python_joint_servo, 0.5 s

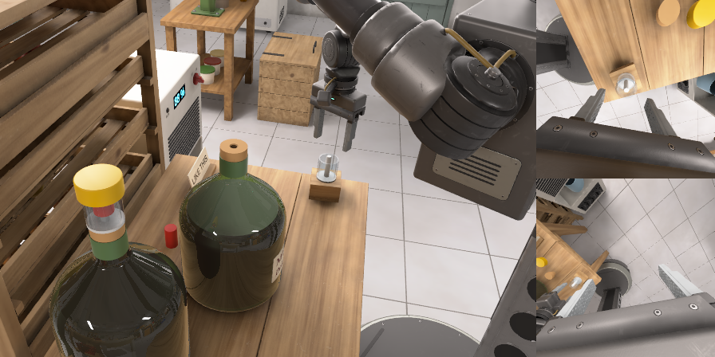R joints 141 32 -132 99 -74 40 146, 513 -318 384, 0 0 -100, 0 -100 0, 110. L joints 114 -6 -119 118 -52 8 116, 377 5 150, -1 0 -100, 100 -7 -1, 69. Torso joints 648. Base. Camera -75 864 715, 48 -66 -58, -79 -61 5
right.servo_j([2.465, 0.560, -2.297, 1.725, -1.300, 0.690, 2.554])
right.gripper.move(0.110)
left.servo_j([1.989, -0.101, -2.068, 2.056, -0.911, 0.143, 2.028])
left.gripper.move(0.069)
torso.move(0.648)
base.move(0.000, 0.000, 0.000)

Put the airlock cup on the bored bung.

right.servo_j([2.464, 0.559, -2.298, 1.724, -1.299, 0.690, 2.554])
left.servo_j([1.944, -0.113, -2.093, 2.040, -0.908, 0.098, 2.016])
